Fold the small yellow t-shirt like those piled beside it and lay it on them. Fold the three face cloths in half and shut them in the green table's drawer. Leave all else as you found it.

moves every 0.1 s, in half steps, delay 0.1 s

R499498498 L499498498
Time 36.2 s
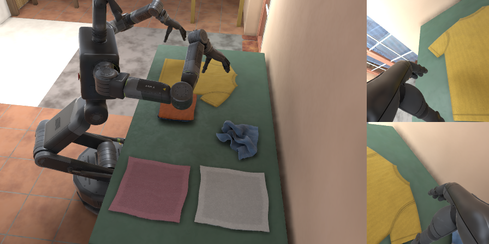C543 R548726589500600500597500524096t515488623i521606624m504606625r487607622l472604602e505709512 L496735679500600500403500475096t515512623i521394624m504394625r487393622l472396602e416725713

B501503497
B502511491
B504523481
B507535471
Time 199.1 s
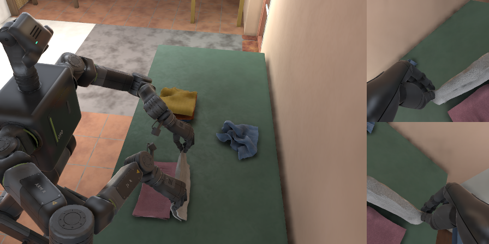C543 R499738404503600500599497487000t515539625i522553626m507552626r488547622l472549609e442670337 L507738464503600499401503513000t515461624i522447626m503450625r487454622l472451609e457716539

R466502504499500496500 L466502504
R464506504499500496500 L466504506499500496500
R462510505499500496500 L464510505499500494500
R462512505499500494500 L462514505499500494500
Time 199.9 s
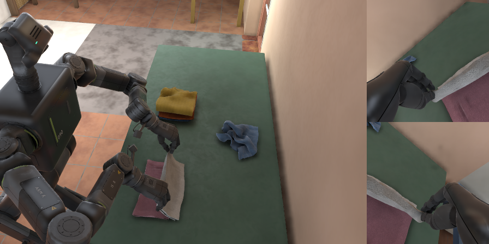C543 R485743406511599499599489487000t515539625i522553627m507553626r488547622l472549609e441675335 L493742466511599499401511513000t515461624i522447626m503450625r487454622l472451609e450720545

R466520504499500494500 L466520504499500494500
R468522504499500494500 L468522504499500494500
R468522504499500494500 L468522504499500494500
R468522504498500493500 L468522504499500494500
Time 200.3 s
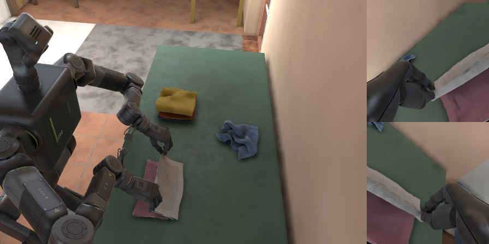C543 R480746407515599498598485487000t515539625i522553627m507553626r488547622l472549609e441678335 L487746466515599498402515513000t515461624i522447626m503450625r487454622l472451609e446722547

R468524503498500493500 L468524504499500494500
R468528503499500494500 L468528504499500496500
R468532503499500496500 L470532505499500496500
R468534504499500496500e503530511 L470536505499500496500
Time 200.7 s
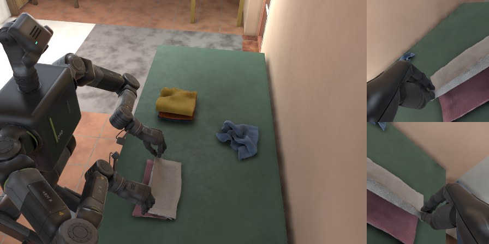C543 R474751407520598498597480487000t515539625i522554627m507553626r488547622l472549609e441685336 L481751467519598498403520513000t515461624i522447626m503450625r487454622l472451609e441725549

R472534505499500496500 L470534503499500496500
R481522503 L481522503
hold
hold
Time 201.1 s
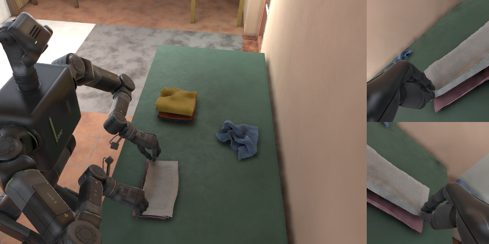C543 R468758408522597497597478487000t515539625i522554627m507553626r488546622l472549609e441691339 L476758468522598497403522513000t515461624i522447626m503450625r487454622l472451609e435727551

hold
L500498500
hold
R502500499 L502500500
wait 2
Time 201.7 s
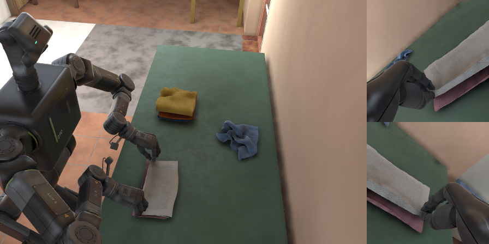C543 R468758408522598497597478487000t515539625i522554627m507553626r488546622l472549609e441691338 L476758468522598497403522513000t515461624i522447626m503450625r487454622l472451609e435727551

L500498500
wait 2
R498502500 L498502500
R494506501501498502500 L494506499501500502500
R492508500501498504500 L492508500501500504500
R494508501501500504500 L494508501501500504500
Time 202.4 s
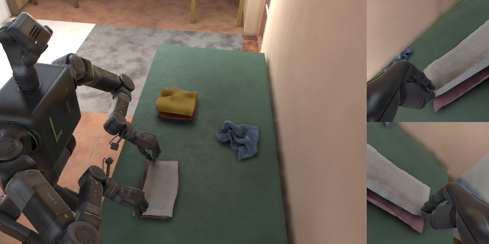C543 R468759408521598498597479488000t515539625i522554627m507553626r488546622l472549609e441691338 L475759468521598497403521513000t515461624i522447626m503450625r487454622l472451609e435728551

R496504499499500504500
L498502500
R500498500
hold
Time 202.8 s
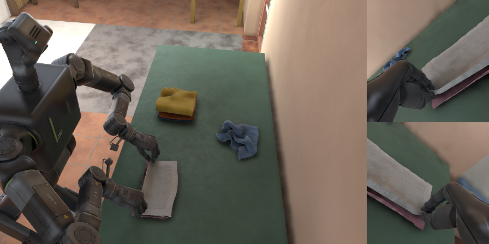C543 R467760408519598497597481488000t515539625i522554627m507553626r488546622l472549609e441691338 L475760468520598497403520513000t515461624i522447626m503450625r487454622l472451609e435728551

hold
R498500500501500502500t506542475i497474487m498488493r500503500l500502500 L498500500501500504500t506461477i497523488m502510495r500497500l500498500
R496500501501500504500t503521490i499491495m498499497r499512501l498509501 L496500501501500506500t502481490i499507495m501497498r500492500l498491501
R494498501501500506500t500493498i499511499m497513499r499524502l499520501 L494498501500498508500t500507499i499488499m501484500r499482500l499479501
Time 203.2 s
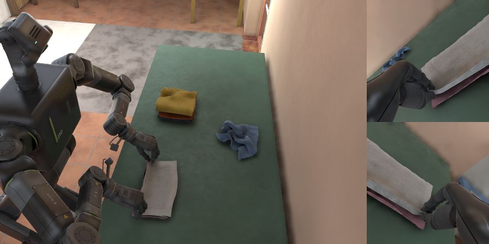C543 R467760408517598498598482488000t515540625i522554627m507554625r488550622l472552609e440691338 L474760468517598498402518513000t516460624i522446626m504449625r487451622l472449610e435728551

R494498501500500508500t500482500i499517499m498516500r500517500l500521500 L494498501501498506500t499518501i499482501r500481500l500478500
R494498501502500509500t500479500i499518498m498518500 L494500501502500509500t500521502i499482500m501482501r501487500l502486499e511496497
R494500501502500507500t500485501i500511500m499510501r501506498l501508499 L494500501502500509500t500515501i500489499m500490500r501490500l502493499
R494500501502500507500t500495500i500503500m499503500l501503500 L494498501502500509500t500504500i500498499m500495500
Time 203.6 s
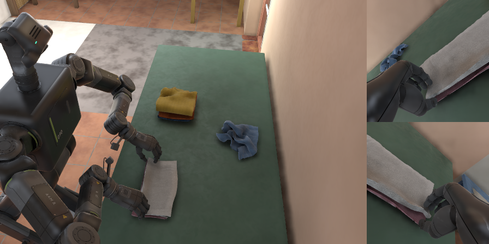C543 R465760408513599499598487488032t515523624i521571625m504571625r487567622l472572610e440690338 L473760468513599499402513512032t515477625i521429626m504430625r488433622l472428610e436728550

R494498501500500508500t500501500r500504500 L494498501501500506500
R494498501500500508500 L496498501501500506500
R494498501501500506500t500501500 L494500501500500508500t500499500m500501500
R494500501501500506500e502492499 L494500501500500508500
